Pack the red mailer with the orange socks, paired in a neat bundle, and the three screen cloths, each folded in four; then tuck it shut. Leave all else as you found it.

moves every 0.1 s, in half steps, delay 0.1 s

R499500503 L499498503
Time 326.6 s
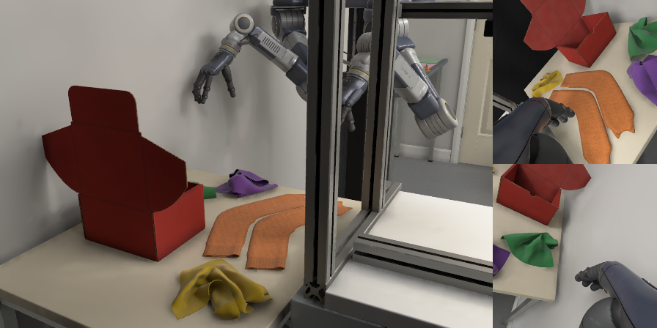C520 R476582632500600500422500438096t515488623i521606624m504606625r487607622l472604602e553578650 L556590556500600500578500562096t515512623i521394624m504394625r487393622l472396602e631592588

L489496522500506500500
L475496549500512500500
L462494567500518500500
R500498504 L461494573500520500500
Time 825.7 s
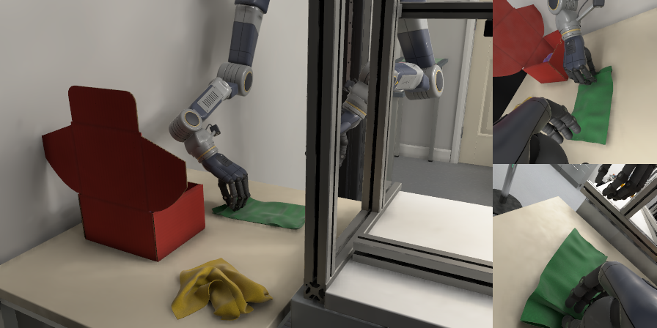C520 R490633544505600498591494459009t515534624i521557626m504558626r488558622l472559610e490566621 L548604537500600500598500521040t515481624i521426625m504426626r488425622l472424609e623568597

R505504502497500495500t500504500i500494500m500494500r500494500l500494500
R505504502498500497500t500506500i500494499m500494500r500494500l500494500
Rt500507499i500493498m500494499r500494500l501495500
R502506503t500504499i500496499m500498499
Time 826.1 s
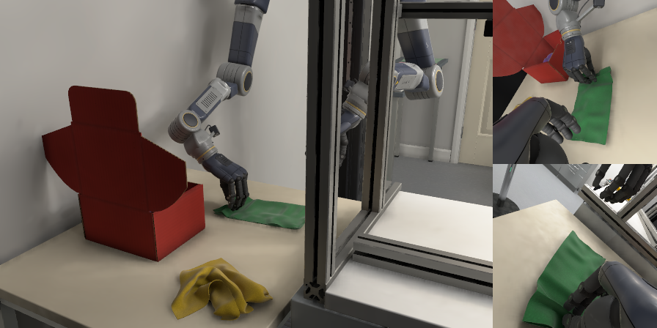C520 R491633544508600496591491459001t515536625i521552626m504552626r487550622l472552610e490566620 L548604537500600500598500521040t515481624i521426625m504426626r488425622l472424609e623568597

Rt501510497i499492497m500496498
Rt501514496i499491497m500495498
hold
Rt501513496
hold
Ri498491497
Rt501514496
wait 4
R502502503
R504496503
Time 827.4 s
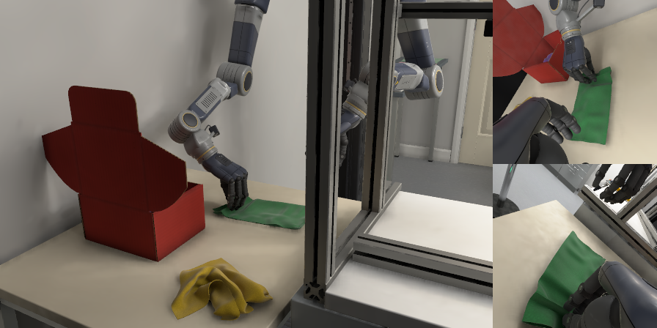C520 R491633544509600496591491459000t514536626i521551626m503551627r487547622l473549610e490566620 L548604537500600500598500521040t515481624i521426625m504426626r488425622l472424609e623568597

R504492503
R504488503501500502500
R504488503
R504486500
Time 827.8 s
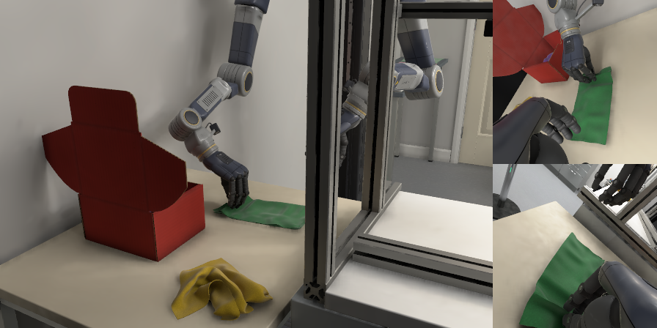C520 R492631544508600497591492459000t514536626i521551626m503551627r487547622l473549610e491566621 L548604537500600500598500521040t515481624i521426625m504426626r488425622l472424609e623568597

R510476497e495500503
R516464496
R517458497499500498500
R519458496
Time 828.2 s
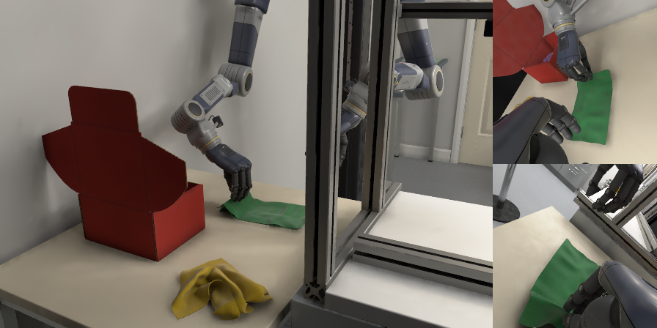C520 R494625543508600497591492459000t514536626i521551626m503551627r488547622l473549610e490567622 L548604537500600500598500521040t515481624i521426625m504426626r488425622l472424609e623568597

R518458495499500498500
R518458495
R517456497499504498500
R515454498499506498500
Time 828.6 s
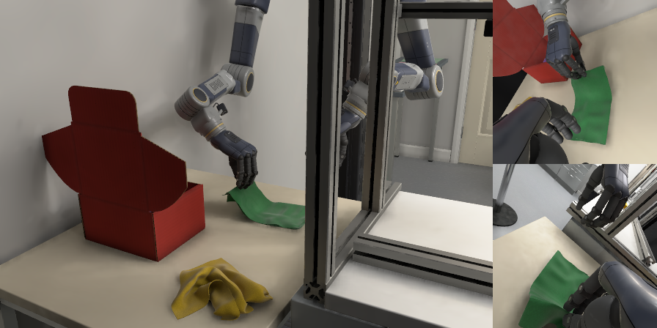C520 R498616541509600496591490459000t514536626i521551626m503551627r488547622l473549610e491567623 L548604537500600500598500521040t515481624i521426625m504426626r488425622l472424609e623568597

R515454498500506500500
R516454500502506499500
R516454500500506500500
R516454500500508500500
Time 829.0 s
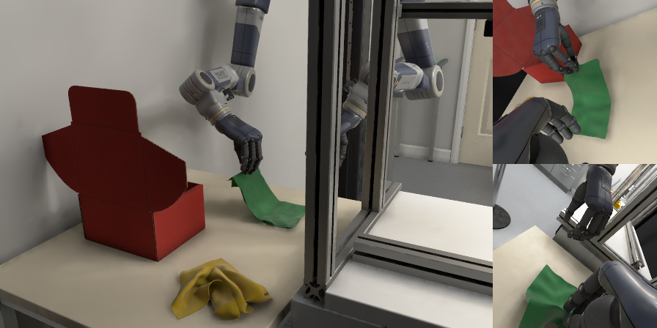C520 R501606541509599496589490455000t514536626i521551626m503551627r488547622l473549610e493568624 L548604537500600500598500521040t515481624i521426625m504426626r488425622l472424609e623568597

R516454500500508500500
R513456499500508500500
R509460504500514500500
R505464509500522500500
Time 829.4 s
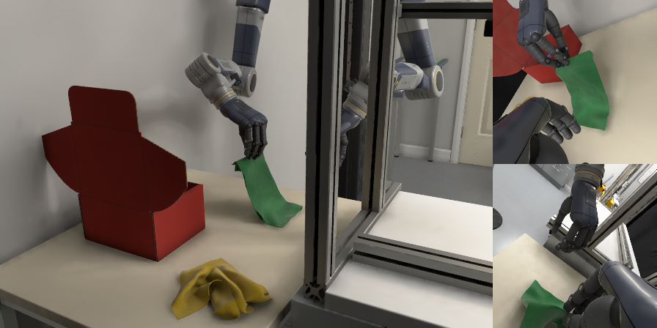C520 R504596540508600495585490449000t514536626i521551626m503551627r488547622l473549610e494568624 L548604537500600500598500521040t515481624i521426625m504426626r488425622l472424609e623568597

R504468511500524500500
R504468511500524500500
R503468510501526502500
R503468510501526502500
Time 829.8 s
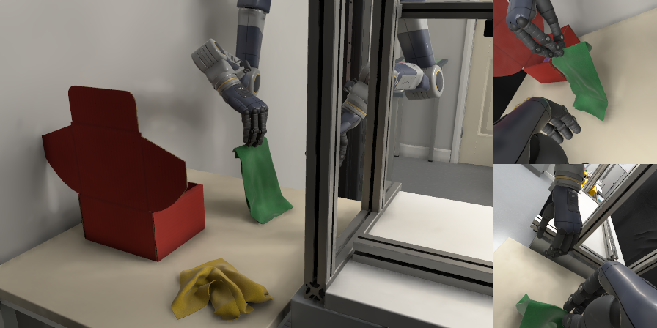C520 R505589542507600494575490434000t514536626i521551626m503551627r488547622l473549610e496569628 L548604537500600500598500521040t515481624i521426625m504426626r488425622l472424609e623568597

R504468511503524501500
R502470512500524500500
R501482513500526500500
R500494516500526500500
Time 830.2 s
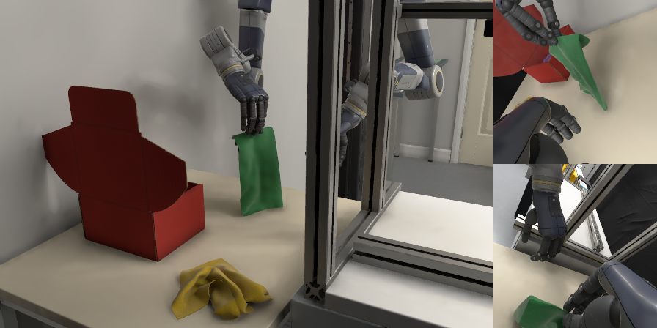C520 R505583544505600493561491421000t514536626i521551626m503551627r488547622l473549610e499570631 L548604537500600500598500521040t515481624i521426625m504426626r488425622l472424609e623568597

R500500516498526501500
R500500516498526501500
R501498518500526500500
R501498518500526500500
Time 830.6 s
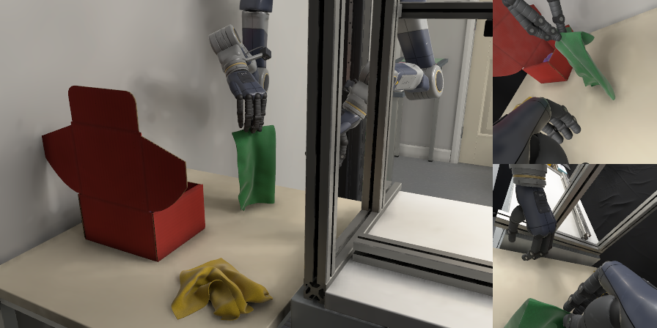C520 R505583548504600492544491410000t513536625i521551626m503551627r488547622l473549610e504572638 L548604537500600500598500521040t515481624i521426625m504426626r488425622l472424609e623568597

R502500515498524501500
R502500515498524501500
R501500518498526501500
R501500518498526501500
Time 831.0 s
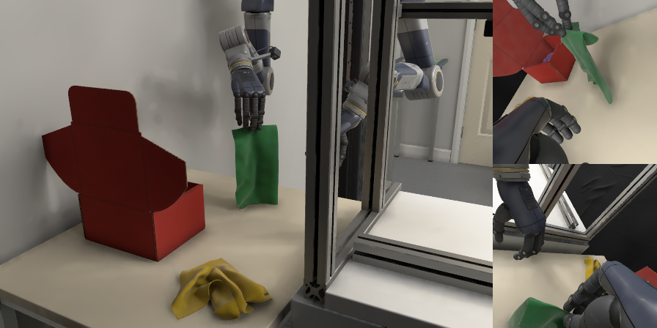C520 R505583551502600490526490404000t513536625i521551626m503551627r488547622l473549610e508572644 L548604537500600500598500521040t515481624i521426625m504426626r488425622l472424609e623568597

R501498518497526499500
R500498516497526499500
R502500515500526500500
R502500515500526500500
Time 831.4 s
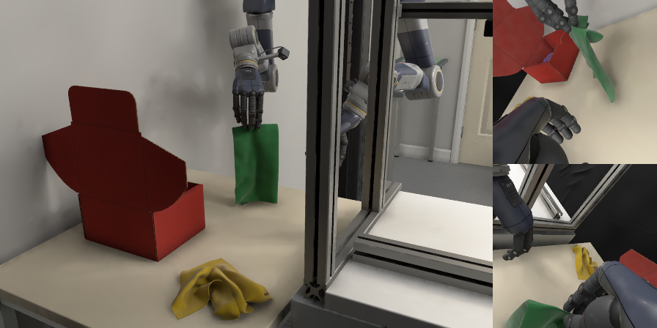C520 R505583554500599489506489401000t513536625i521551626m503551627r488547622l473549610e512571651 L548604537500600500598500521040t515481624i521426625m504426626r488425622l472424609e623568597

R501500518498526501500
R501498518498526501500
R500498516498526501500
R500500516498526501500
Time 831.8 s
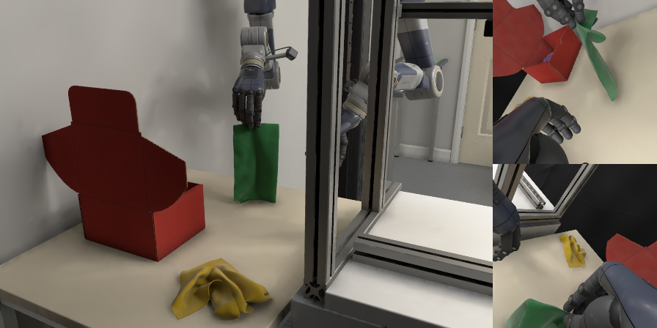C520 R505582557498599488486488402000t513536625i521551626m503551627r488547622l473549610e515570657 L548604537500600500598500521040t515481624i521426625m504426626r488425622l472424609e623568597

R503500517500526500500
R502498515500526500500
R500500516497526499500
R501500518497526499500
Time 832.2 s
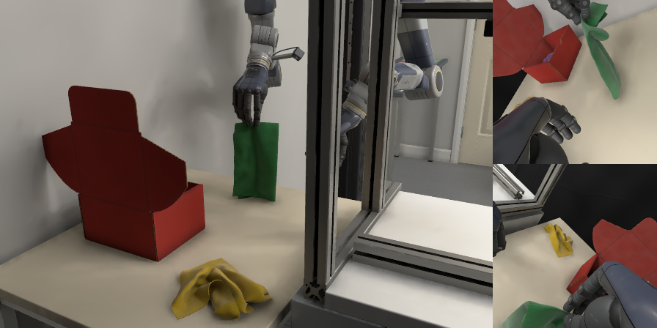C520 R505582560495599488467487406000t513536625i521551626m503551627r488547622l473549610e516570661 L548604537500600500598500521040t515481624i521426625m504426626r488425622l472424609e623568597

R501498518500526500500
R502498515500524500500
R500500509498514501500
hold
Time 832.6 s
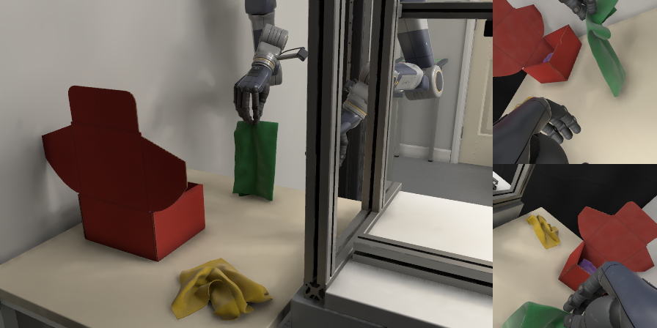C520 R505582563494599488451486414000t512536625i521551626m503551627r488547622l473549610e516569663 L548604537500600500598500521040t515481624i521426625m504426626r488425622l472424609e623568597

hold
hold
hold
hold
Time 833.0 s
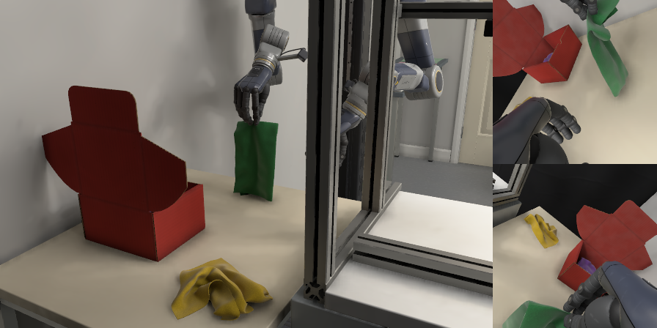C520 R504583563493599488450486414000t512536625i521551626m503551627r488547622l473549610e516569663 L548604537500600500598500521040t515481624i521426625m504426626r488425622l472424609e623568597

R499500503
hold
hold
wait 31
R493504492
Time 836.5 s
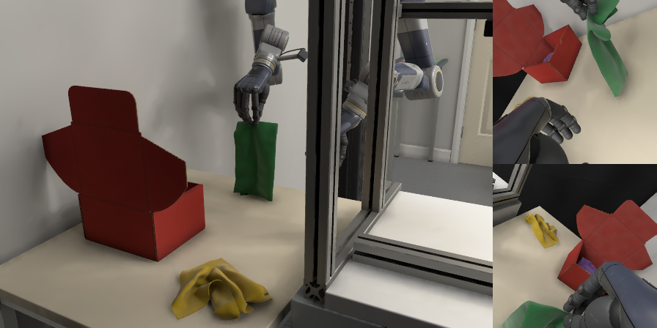C520 R504583563493599488450486414000t512536625i521551626m503551627r488547622l473549610e516569663 L548604537500600500598500521040t515481624i521426625m504426626r488425622l472424609e623568597

R487510482
R486512476
R486512476
R485518478
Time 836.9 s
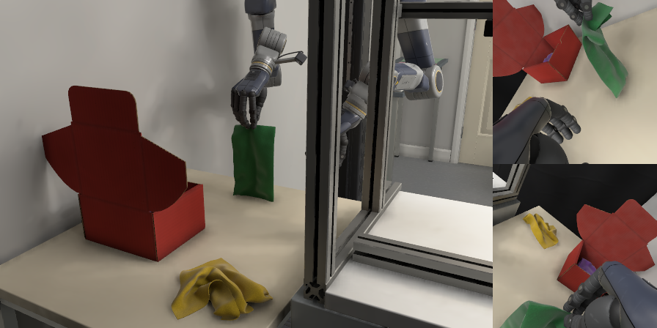C520 R502585560493599488450486414000t512536625i521551626m503551627r488547622l473549610e515570660 L548604537500600500598500521040t515481624i521426625m504426626r488425622l472424609e623568597

R485522478500500500500
R486524480
R487526477
R485526478
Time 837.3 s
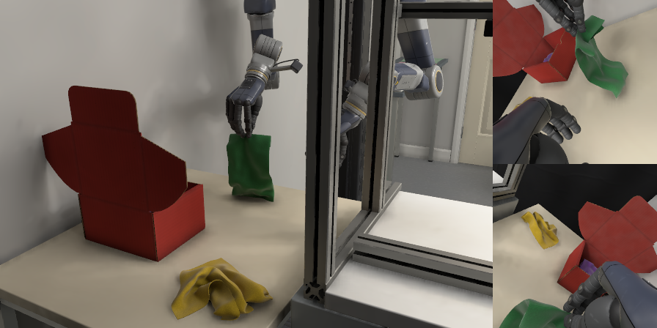C520 R499589554493599488450487414000t512536625i521551626m503551627r488547622l473549610e514571656 L548604537500600500598500521040t515481624i521426625m504426626r488425622l472424609e623568597

R485526478
R487526477
R487526477
R485524478
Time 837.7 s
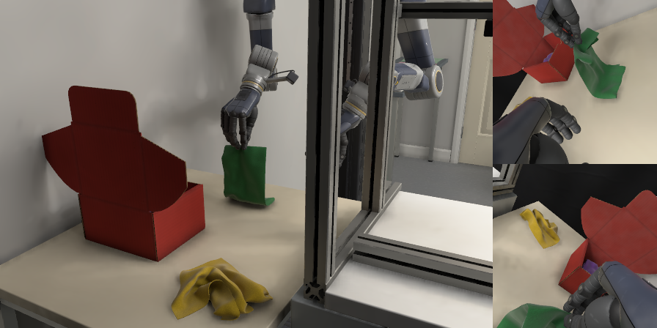C520 R496595549493599488450487414000t512536625i521550626m503551627r488547622l473549610e512571653 L548604537500600500598500521040t515481624i521426625m504426626r488425622l472424609e623568597

R485526478
R485526478
R485526478
R487528477
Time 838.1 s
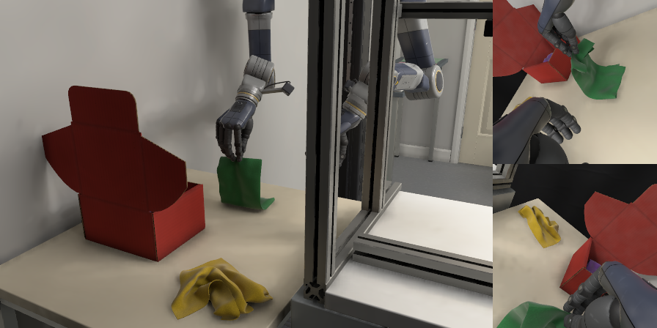C520 R493601544493599488450487414000t512536625i521550626m503551627r488547622l473549610e510572649 L548604537500600500598500521040t515481624i521426625m504426626r488425622l472424609e623568597

R487528477
R485526478
R485526478
R487526477
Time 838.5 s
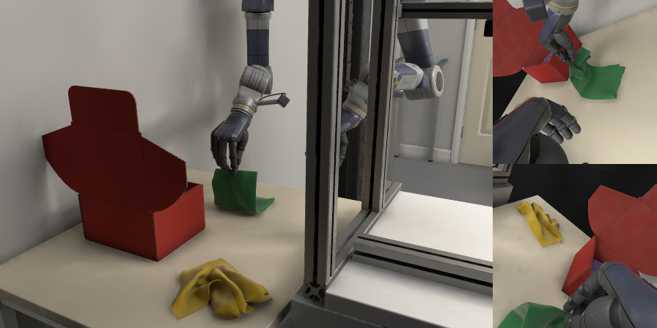C520 R490608538493599488450487414000t512536625i521550626m503551627r488547622l473549610e508572645 L548604537500600500598500521040t515481624i521426625m504426626r488425622l472424609e623568597

R488524479
R493514488
hold
hold
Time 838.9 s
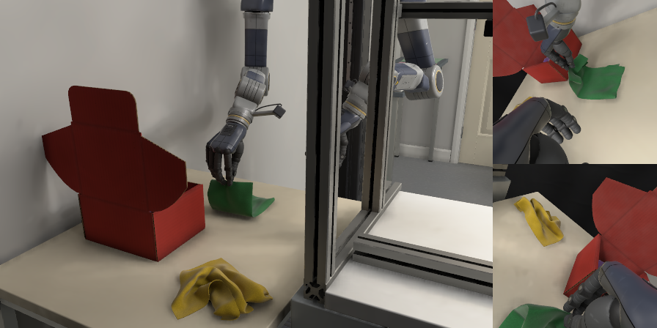C520 R487613534493599488450487414000t512536625i521550626m503551627r488547622l473549610e505572641 L548604537500600500598500521040t515481624i521426625m504426626r488425622l472424609e623568597

R501498502
hold
hold
hold
hold
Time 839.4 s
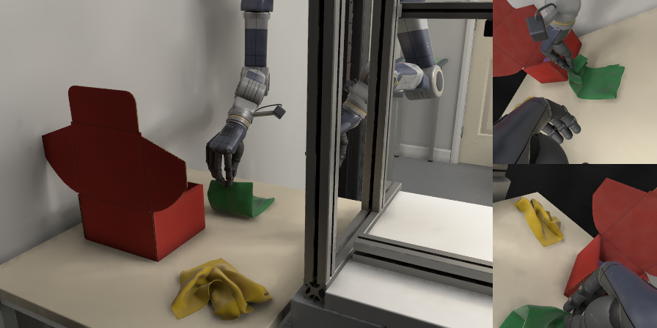C520 R487613533493599488450486414000t512536625i521550626m503551627r488547622l473549610e505572641 L548604537500600500598500521040t515481624i521426625m504426626r488425622l472424609e623568597

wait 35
R506502510503500498500
R512504521507500496500
R514504524509500495500
R515504523509500495500
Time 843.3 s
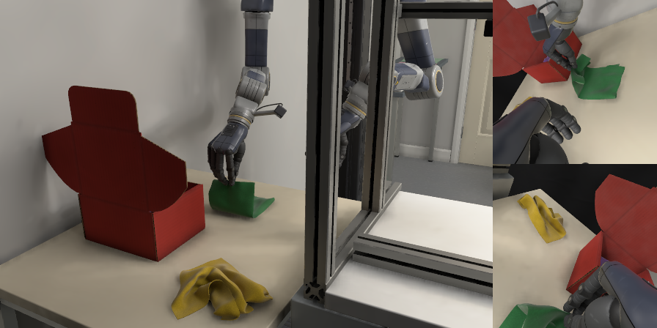C520 R489613536495600492450490414000t512536625i521550626m503551627r488547622l473549610e506572642 L548604537500600500598500521040t515481624i521426625m504426626r488425622l472424609e623568597

R515508522509500495500
R513512523509500495500
R513512523509500495500
R513512523508500493500
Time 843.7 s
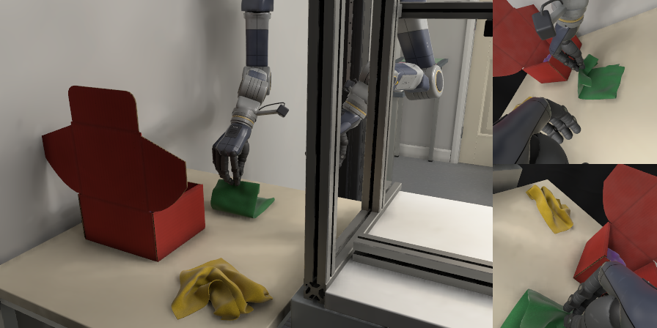C520 R492616541499600498450498413000t512536625i521550626m503551627r488547622l473549610e507572643 L548604537500600500598500521040t515481624i521426625m504426626r488425622l472424609e623568597

R514512524509500492500
R513514523509500495500
R513514518507500496500
R511514515507500496500
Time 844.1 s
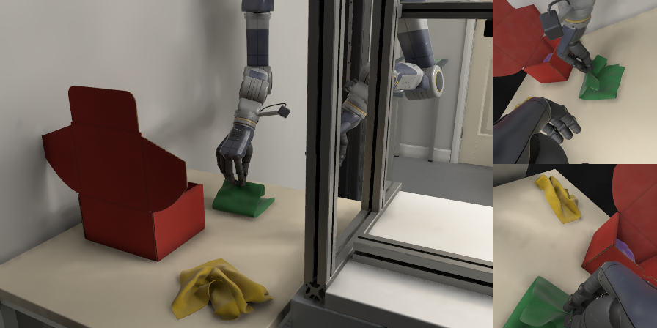C520 R495619546503600505450505414000t512536625i521550626m503551627r488547622l473549610e508572645 L548604537500600500598500521040t515481624i521426625m504426626r488425622l472424609e623568597

R508514514505500497500
R508514514505500497500
R508514514505500497500
R508514514505500497500
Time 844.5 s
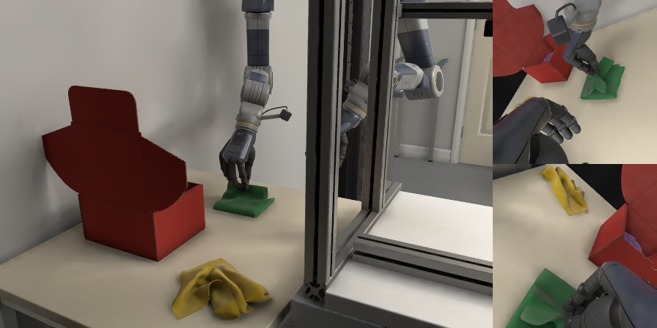C520 R497622549506599509450510414000t512536625i521550626m503551627r488547622l473549610e508572646 L548604537500600500598500521040t515481624i521426625m504426626r488425622l472424609e623568597

R508514514505500497500
R508514514
R505514509498500501500
R502514503495500503500
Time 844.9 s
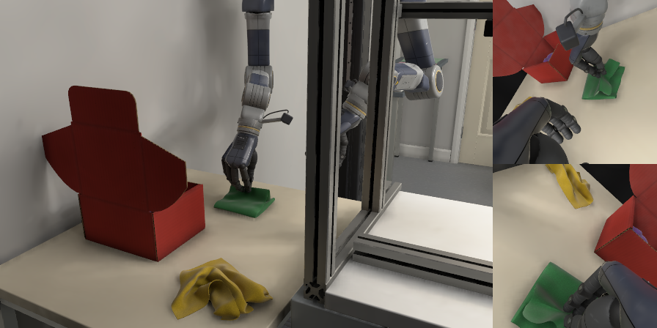C520 R498625551507599512450514414000t512536625i521550626m503551627r488547622l473549610e509572647 L548604537500600500598500521040t515481624i521426625m504426626r488425622l472424609e623568597

R500514500493500504500
R500514500491500505500
R498514501491500505500
R498512501491500505500
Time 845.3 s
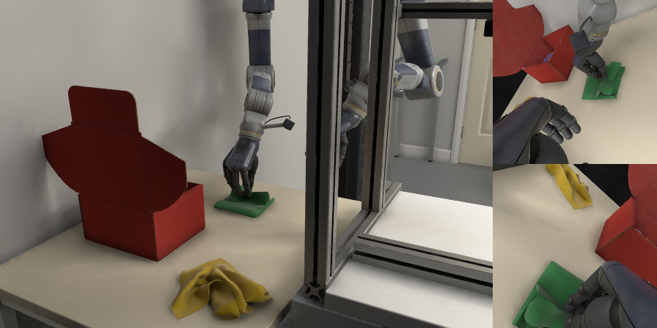C520 R498629551504600506450507414000t512536625i521550626m503551627r488547622l473549610e510572649 L548604537500600500598500521040t515481624i521426625m504426626r488425622l472424609e623568597

R500508500
R501502502
hold
hold
R500502500498500501500
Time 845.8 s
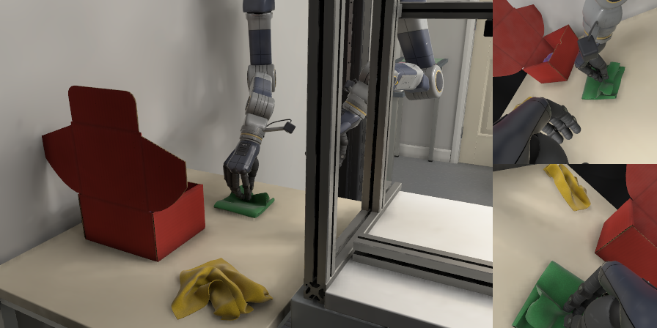C520 R498630551502600503450504413000t512536625i521550626m503551627r488547622l473549610e511572651 L548604537500600500598500521040t515481624i521426625m504426626r488425622l472424609e623568597

R500506500495500503500
R501508502495500503500
R501508502495500503500
R499508503495500503500
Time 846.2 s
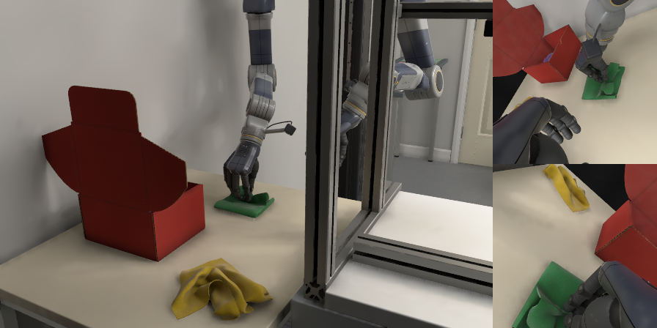C520 R498631550501600501450501413000t512536625i521550626m503551627r488547622l473549610e511571651 L548604537500600500598500521040t515481624i521426625m504426626r488425622l472424609e623568597

R501510502495500503500
R500508504t503511497i500495498m501498498r500503500l499502500
R502504508t503507498i500500499m501500498r500506500l499505500
R503504510502500499500t503498499i500509500m500507499r500510500l499510500
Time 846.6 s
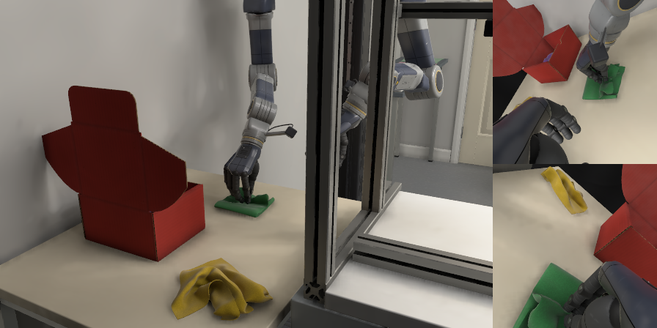C520 R498632550499600497450497413000t512536625i521551626m504552627r488547622l473550610e512571652 L548604537500600500598500521040t515481624i521426625m504426626r488425622l472424609e623568597

R505504509t502501499i499504499m500502498r500507500l500506500
R505502509502500499500t502493500i499510499m500509499r500511500l500510500
R504500507t501495500i500506500m500504500r500505500l501505500
R504500507t501489500i500509500m500508500r500508500l500507500
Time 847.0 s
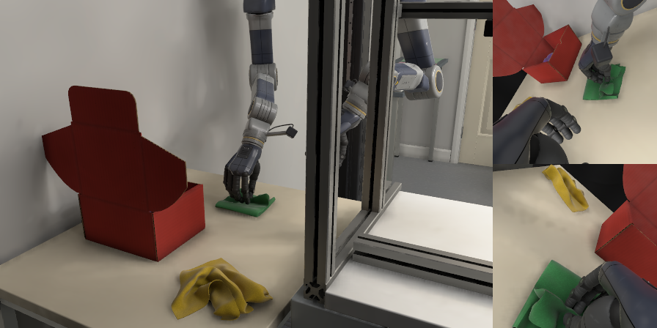C520 R498633551499600498450498413006t515537624i521558625m504558625r488557622l472559610e512571653 L548604537500600500598500521040t515481624i521426625m504426626r488425622l472424609e623568597

R503498505i500503500m500503500r500504500l500505500
R504498507502500499500t500489499i500504500m500506500r500506500l500507500
R502498508i500503500r500505500l500506500
R502500508t500496500i500505500m500505500r500505500l500506500
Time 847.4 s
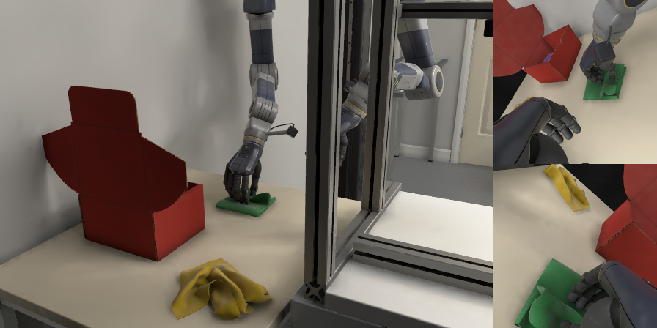C520 R499633552500600499450499413024t516526624i521565625m504565625r487565622l472567610e513571654 L548604537500600500598500521040t515481624i521426625m504426626r488425622l472424609e623568597

R503500505t500498501i500506500m500506500r500506500l500506500
R503498505
R504498507t500497500i500505500m500505500r500505500l500505500
R502500508t500497500r500504500
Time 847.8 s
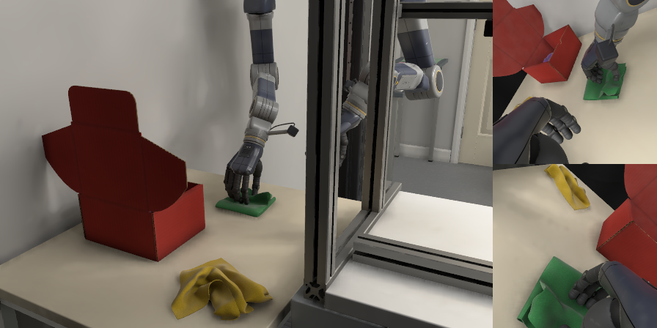C520 R500632554500600499450500413036t515521624i521572625m504572625r487572622l472574610e513571655 L548604537500600500598500521040t515481624i521426625m504426626r488425622l472424609e623568597

R503500505m500502500
Rm500501500
R502498503
hold
